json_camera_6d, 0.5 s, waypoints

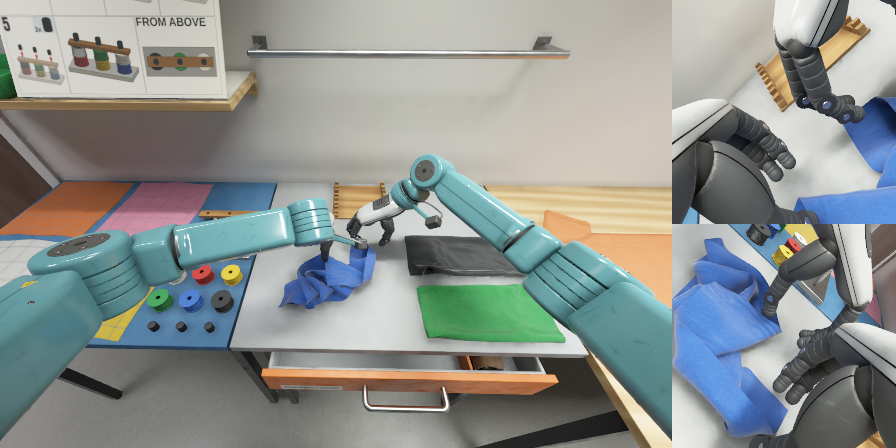R 84 43 643, 0 70 71, -99 -7 7, 42, tips 15 18 124, 21 76 125, 4 75 125. L -25 57 629, 0 69 72, -1 72 -69, 40, tips 15 -19 124, 21 -75 125, 4 -74 126. Base. Head 0 45. Camera 1292, 0 -71 -71
{"right": {"position": [0.084, 0.043, 0.643], "rotation": [-0.101, 0.706, -0.701, -0.995, -0.072, 0.071], "gripper": 0.042, "thumb": [0.015, 0.018, 0.124], "index": [0.021, 0.076, 0.125], "middle": [0.004, 0.075, 0.125]}, "left": {"position": [-0.025, 0.057, 0.629], "rotation": [1.000, 0.005, -0.006, -0.008, 0.724, -0.690], "gripper": 0.040, "thumb": [0.015, -0.019, 0.124], "index": [0.021, -0.075, 0.125], "middle": [0.004, -0.074, 0.126]}, "base": [0.000, 0.000, 0.000], "head": [0.001, 0.785]}

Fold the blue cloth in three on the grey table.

{"right": {"position": [0.083, 0.064, 0.665], "rotation": [-0.102, 0.705, -0.701, -0.995, -0.072, 0.072], "gripper": 0.042, "thumb": [0.015, 0.018, 0.124], "index": [0.021, 0.076, 0.125], "middle": [0.004, 0.075, 0.125]}, "left": {"position": [-0.024, 0.079, 0.651], "rotation": [1.000, 0.011, -0.012, -0.016, 0.716, -0.698], "gripper": 0.040, "thumb": [0.015, -0.019, 0.124], "index": [0.021, -0.074, 0.125], "middle": [0.004, -0.075, 0.126]}, "base": [0.000, 0.000, 0.000], "head": [0.003, 0.784]}
